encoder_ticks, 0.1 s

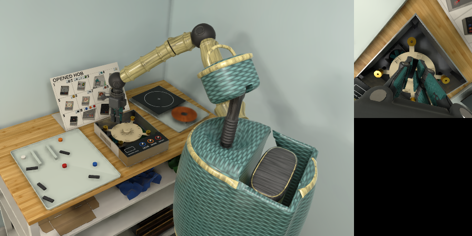R joints 131 36 26 101 -58 -53 25, 758 -306 124, 1 1 -100, 18 -98 -1, 13. Torso joints 684. Base. Camera -215 926 1233, 37 -74 -57, -86 -50 10
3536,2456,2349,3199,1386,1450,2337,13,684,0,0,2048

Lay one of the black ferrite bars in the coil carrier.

3515,2459,2341,3193,1363,1466,2347,9,683,0,0,2048
